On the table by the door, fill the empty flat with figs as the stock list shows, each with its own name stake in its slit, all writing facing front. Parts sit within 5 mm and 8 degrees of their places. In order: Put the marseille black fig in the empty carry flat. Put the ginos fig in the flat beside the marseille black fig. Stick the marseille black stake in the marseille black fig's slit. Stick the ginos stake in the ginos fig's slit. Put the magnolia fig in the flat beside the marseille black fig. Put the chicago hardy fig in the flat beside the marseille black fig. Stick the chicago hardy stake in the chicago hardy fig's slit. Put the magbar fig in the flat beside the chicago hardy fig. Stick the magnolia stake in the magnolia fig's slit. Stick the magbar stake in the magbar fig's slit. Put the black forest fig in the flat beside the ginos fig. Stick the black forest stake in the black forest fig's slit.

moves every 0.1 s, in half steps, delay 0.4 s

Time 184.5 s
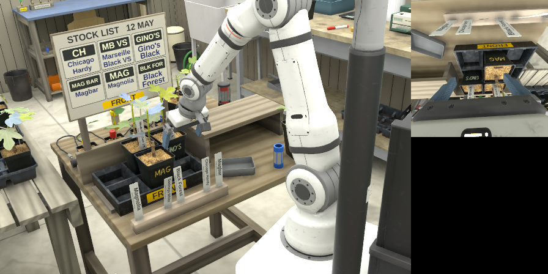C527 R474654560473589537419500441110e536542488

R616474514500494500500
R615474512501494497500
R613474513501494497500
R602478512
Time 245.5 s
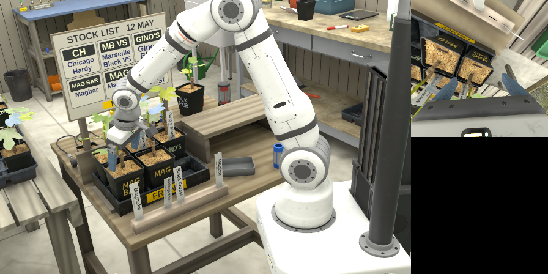C527 R430657539477595522459511410099e514547505

R509480476494460487460
R511482474494462487460
R510484472496462487500
R510486472496464489500
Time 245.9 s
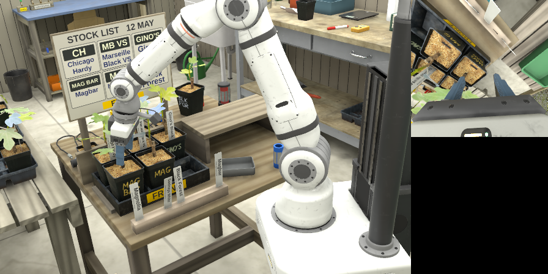C527 R432653535481597514486511402063e517546504

R510490472496464489500
R511492469494466489500
R509496468494466489500
R509500468496468489500
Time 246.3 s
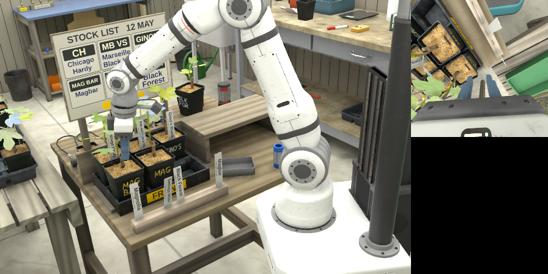C527 R434650530487599506513508401027e518545504

R509506468496470489500
R509512468497474490500
R509524468496478493500
R509534470498482494500
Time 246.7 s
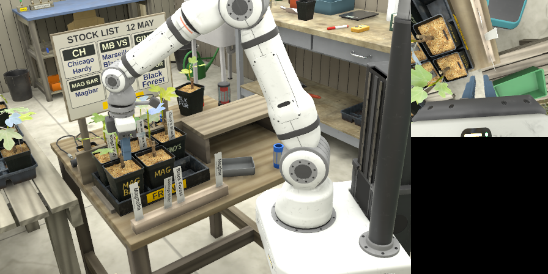C527 R436648524494600501537503407018e518545503

R506538479
R503532491
R502520499
hold
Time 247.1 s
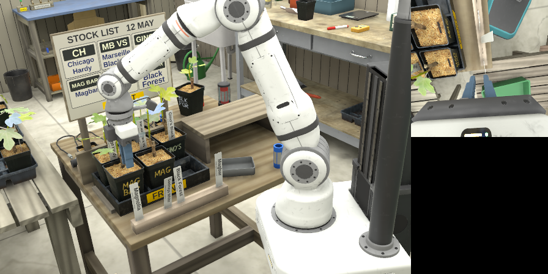C527 R438652517500600498552498415018e516546502

hold
R500498500
hold
R501506497
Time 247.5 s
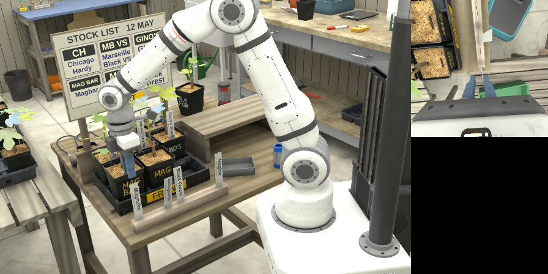C527 R438657515501600499555498416018e513547501

R503516497
R505532496
R505548496
R503552495
R501544497
R502526499
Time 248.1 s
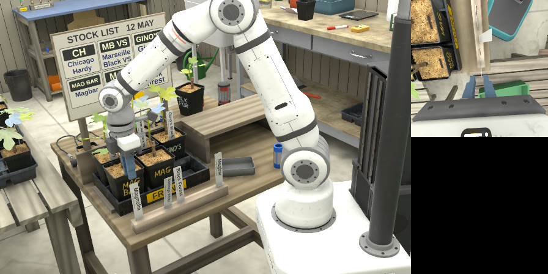C527 R439659515501600499555498416018e513547501

hold
R500502500
hold
R500500500498500501482
